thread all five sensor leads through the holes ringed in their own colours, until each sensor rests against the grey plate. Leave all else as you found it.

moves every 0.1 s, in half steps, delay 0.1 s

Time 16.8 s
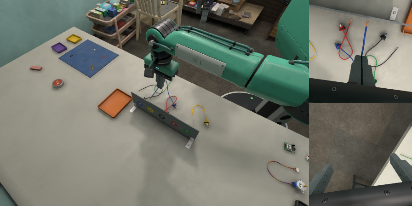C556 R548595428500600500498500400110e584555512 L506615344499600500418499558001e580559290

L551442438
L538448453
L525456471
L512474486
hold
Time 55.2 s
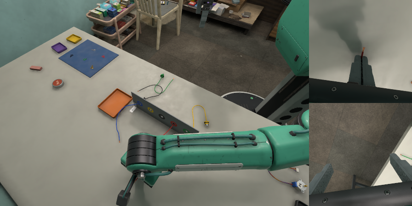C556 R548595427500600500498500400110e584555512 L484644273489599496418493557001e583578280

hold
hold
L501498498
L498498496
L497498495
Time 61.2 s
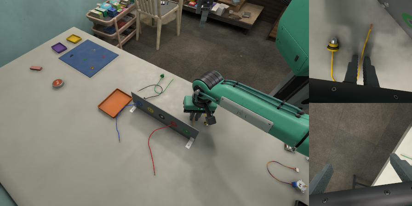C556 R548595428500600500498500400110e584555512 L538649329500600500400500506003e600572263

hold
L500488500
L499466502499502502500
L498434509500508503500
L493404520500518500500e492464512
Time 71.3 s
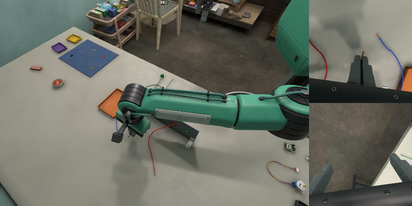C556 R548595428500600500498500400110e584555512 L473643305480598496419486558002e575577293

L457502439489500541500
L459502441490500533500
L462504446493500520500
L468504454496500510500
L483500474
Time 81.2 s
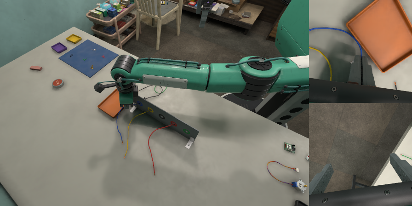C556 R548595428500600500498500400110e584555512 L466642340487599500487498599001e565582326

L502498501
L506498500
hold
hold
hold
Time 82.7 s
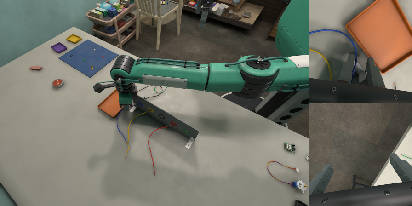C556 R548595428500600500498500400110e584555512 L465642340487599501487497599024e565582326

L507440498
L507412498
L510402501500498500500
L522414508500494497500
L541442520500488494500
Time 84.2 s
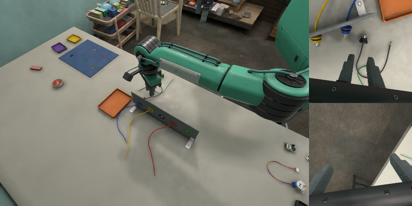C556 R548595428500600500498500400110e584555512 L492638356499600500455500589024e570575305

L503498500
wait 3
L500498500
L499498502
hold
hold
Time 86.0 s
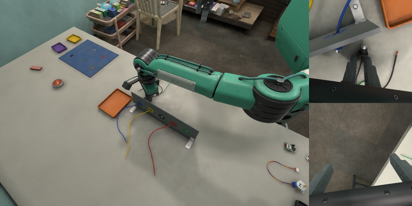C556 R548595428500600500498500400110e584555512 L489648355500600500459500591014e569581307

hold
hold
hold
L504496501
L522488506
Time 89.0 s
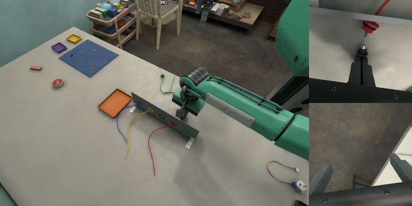C556 R548595428500600500498500400110e584555512 L527648332499600500422499563002e593576268

L502498501500500500535
hold
hold
hold
L503490503
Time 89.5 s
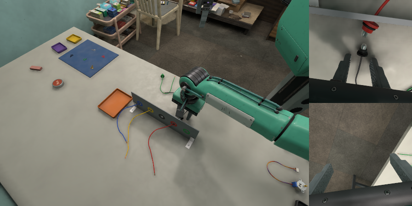C556 R548595428500600500498500400110e584555512 L527648332500600500422499563037e593576268

L503468503
L501448508500506500500
L496450523500520500500
L490462542500538500500
L486474559500552500500e463486542
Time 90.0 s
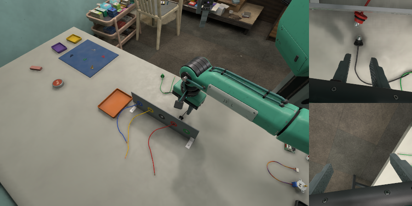C556 R548595428500600500498500400110e584555512 L526638339500600501436499577037e591573271

L485482569499562502500
L484490573499566502500
L485500572500564500500
L485508569500562500500
L486514565499560502500e465510552
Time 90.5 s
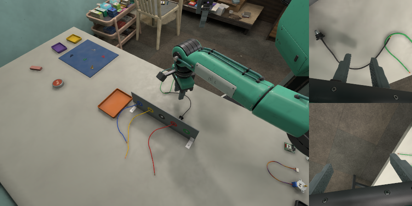C556 R548595428500600500498500400110e584555512 L521638357500600500489500599037e581573284

L490514555499550502500e471504549
L492508540502536501500
L496504520502518501500
hold
hold
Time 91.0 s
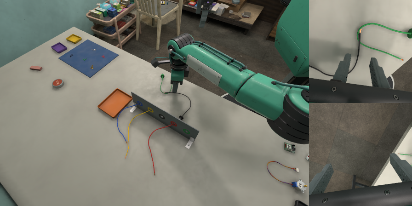C556 R548595428500600500498500400110e584555512 L519640364500600500511500599037e577574291

L503498500500500500500
L506502500500502500475
L514516496500504500500
L521528491500504500500
L521532491500504500500
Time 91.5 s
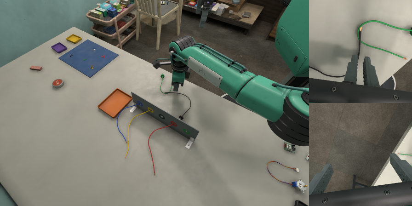C556 R548595428500600500498500400110e584555512 L521643363500600500514500599012e577575290

L517532493500504500500
L508526497
L503516500
hold
hold
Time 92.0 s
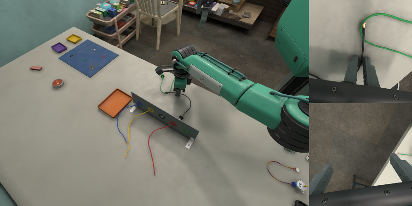C556 R548595428500600500498500400110e584555512 L523649362500600500515500599012e578578288

L503502500500500500488
hold
hold
hold
L510498501
L528490498
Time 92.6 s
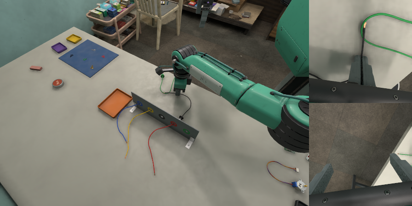C556 R548595428500600500498500400110e584555512 L523649362500600500515500599002e578578288

L538478493500494500500
L524460484500482500500e512476484
L504450477500470500500
L485448468500452500500
L473454461500440500500
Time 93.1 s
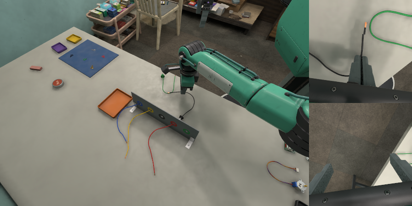C556 R548595428500600500498500400110e584555512 L528641358499600500499500600002e582573282

L467470456501432498500
L466486454501428498500e504492495
L464496453500426500500
L466498457499434502500
L474502466498446499500
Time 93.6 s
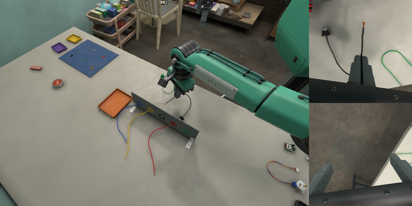C556 R548595428500600500498500400110e584555512 L518636346500600500439499579002e584572280

L483504477500462500500
L492502488500482500500
hold
hold
hold
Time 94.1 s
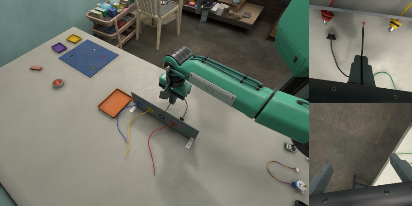C556 R548595428500600500498500400110e584555512 L515636342500600500422500563002e584572280

hold
hold
hold
hold
hold
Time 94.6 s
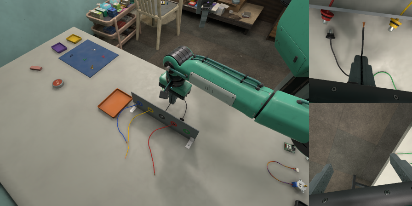C556 R548595428500600500498500400110e584555512 L515636342500600500423500563002e584572280

hold
hold
hold
hold
hold
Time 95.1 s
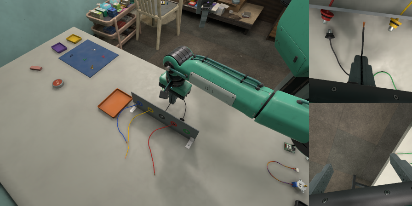C556 R548595428500600500498500400110e584555512 L515636342500600500423500563002e584572280

hold
hold
hold
hold
L497494497500492500500
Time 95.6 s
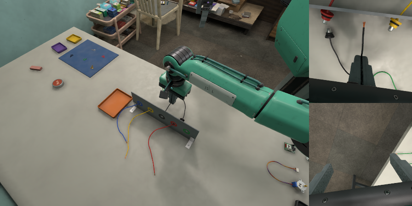C556 R548595428500600500498500400110e584555512 L515636342500600500423500563002e584572280

L491492495500486500500
L491492492499488502500
L492496491
L493498486
L493500486
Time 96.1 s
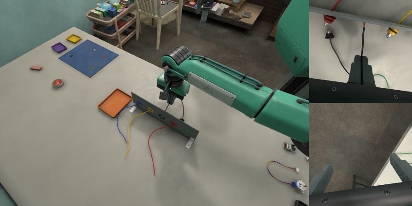C556 R548595428500600500498500400110e584555512 L512635340500600500418500558002e584572280

L495500490
L500498497
hold
hold
hold
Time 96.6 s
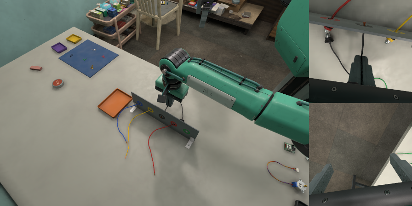C556 R548595428500600500498500400110e584555512 L512636338500600500418500558002e584572280

hold
L491494479
L480490462
L480484462
L490478472500500500500
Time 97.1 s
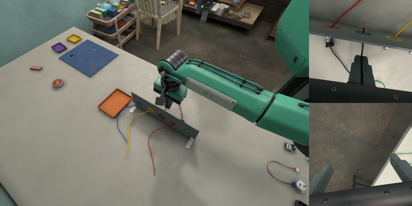C556 R548595428500600500498500400110e584555512 L509635333500600500418500558002e585573279

L494486482
L496502489
L495516488
L493522486
L496514489e496504505
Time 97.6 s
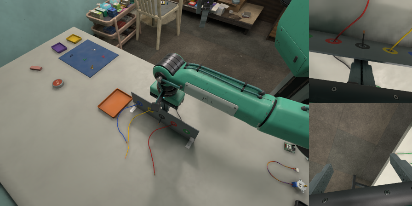C556 R548595428500600500498500400110e584555512 L506635329500600500418500558002e585574278

L501504496e495498506
hold
hold
hold
hold
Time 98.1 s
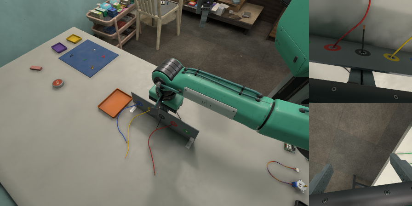C556 R548595428500600500498500400110e584555512 L506636328500600500418500558002e585573278

hold
L502498501500500500520
hold
hold
hold
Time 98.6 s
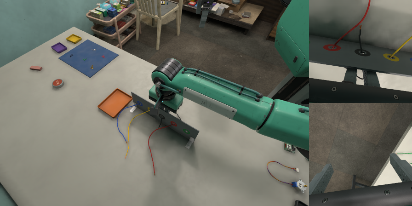C556 R548595428500600500498500400110e584555512 L506636328500600500418500558022e585573278

L503488503
L505468504
L506448505
L506432505
L501436498
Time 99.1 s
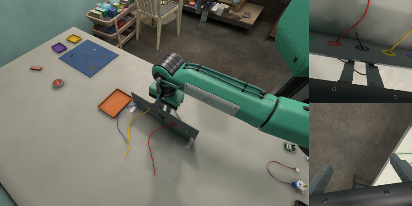C556 R548595428500600500498500400110e584555512 L506629328500600500418500558022e585570278

L491452486e498480509
L483474474e494490510
L476490466e495498509
L481498470
L490498484
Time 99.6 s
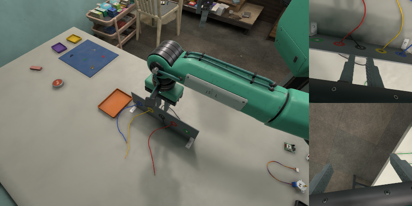C556 R548595428500600500498500400110e584555512 L502621322500600500418500558022e585567279

L500498497
hold
hold
hold
L505522497500500500536
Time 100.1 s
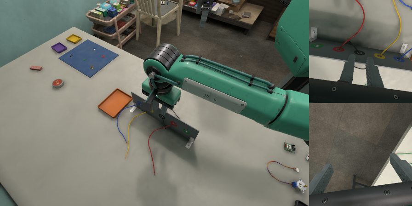C556 R548595428500600500498500400110e584555512 L502621322500600500418500558022e585567279

L510546495
L510562495
L508566497
L507560501e497526500
L506550502e499518502
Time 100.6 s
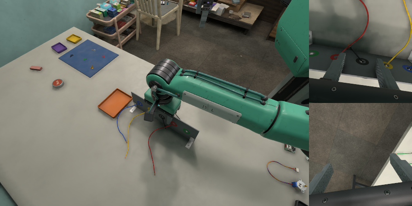C556 R548595428500600500498500400110e584555512 L503636320500600500418500558058e586574277

L503528503
hold
hold
hold
hold
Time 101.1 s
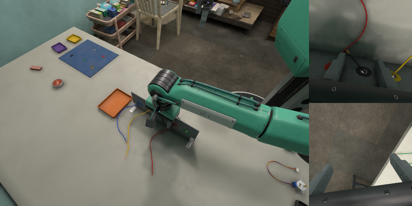C556 R548595428500600500498500400110e584555512 L503640320500600500418500558058e586575277

hold
L502498501502500501460
L502498501500500500460
L504498501500500500460
L504496501500500500468
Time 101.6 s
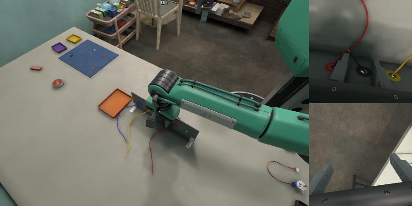C556 R548595428500600500498500400110e584555512 L503640321500600500418500558021e586575277

hold
hold
L502498501
L491498489
L474498475
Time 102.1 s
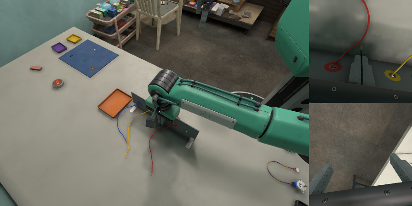C556 R548595428500600500498500400110e584555512 L503640320500600500418500558001e585575277

L457500455
L446504437499500502500
L441508422498500506500
L440510416496500510500e477510533
L445508420494500519500
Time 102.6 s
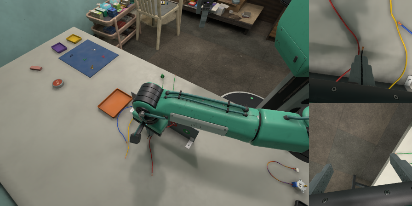C556 R548595428500600500498500400110e584555512 L490642305498600500418499558001e581578284

L451504428491500529500
L455504432490500533500
L456504435491500529500
L459506443493500520500
L465504451
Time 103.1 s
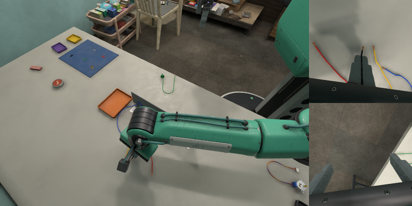C556 R548594427500600500498500400110e584555512 L475644285475597493420484558001e582581282

L479502469
hold
L501496498
hold
L503496503499500502500
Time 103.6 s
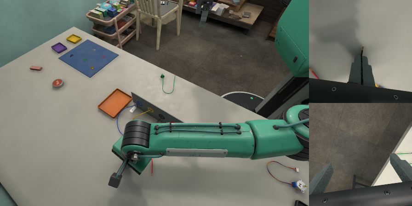C556 R548595427500600500498500400110e584555512 L472645280474596493421483558001e580583285

hold
L501496498
L500496494
L497498495
L503496503
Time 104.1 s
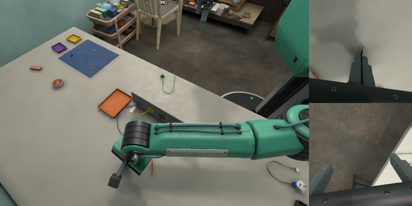C556 R548595428500600500498500400110e584555512 L472645280473596492421483559001e579583286

hold
L506498500
hold
hold
hold
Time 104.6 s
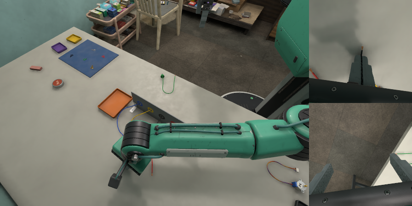C556 R548595428500600500498500400110e584555512 L472645280474596492421483559001e580583285

hold
hold
hold
hold
L502496501500500500535
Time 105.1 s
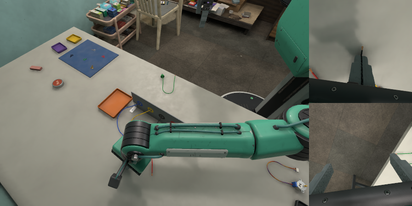C556 R548595428500600500498500400110e584555512 L472645280474596492421483559001e580583285

hold
L503498503
hold
L505494504
L508472509500496500500
